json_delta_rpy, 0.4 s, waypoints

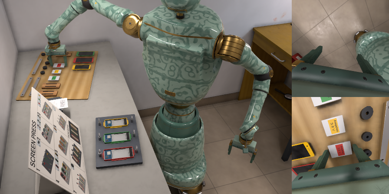R 177 -737 826, 0 0 -100, 51 -86 0, 76. L 83 407 528, 1 0 -100, 0 -100 0, 110. Base. Camera 1240 459 1744, -69 -38 -61, -48 87 0

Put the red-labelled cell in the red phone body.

{"right": {"position": {"x": 0.1, "y": 0.0, "z": 0.4}, "grip": 0.55}, "left": {"position": {"x": 0.0, "y": 0.1, "z": -0.1}}}
